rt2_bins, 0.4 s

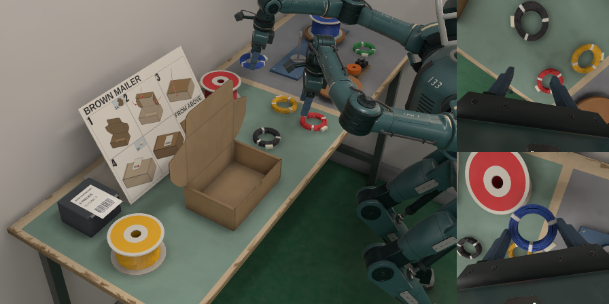R 634 -269 134, 21 0 -98, 0 -100 0, 87. L 465 -24 124, 16 -1 -99, 0 -100 1, 70. Base. Camera 590 1437 1121, 6 -77 -63, -100 -8 1

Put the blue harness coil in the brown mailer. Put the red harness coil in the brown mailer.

0 127 156 146 128 128 128 93 110 103 114 128 133 128 0 128 128 128
